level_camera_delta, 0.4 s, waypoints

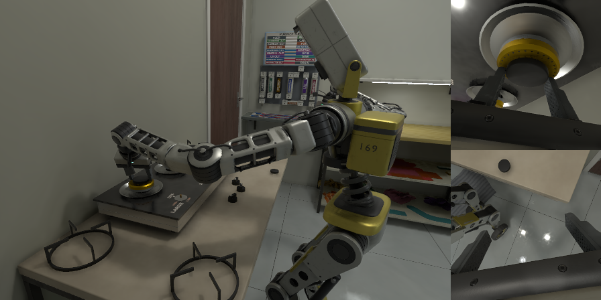R 475 282 1283, -45 88 -11, -23 0 97, 110. L -299 384 825, 1 88 47, -100 -1 2, 58. Base. Camera 517, 1 32 95, 100 -2 0

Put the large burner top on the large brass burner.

R500500500500500500501 L500501500500500500515 B500500500
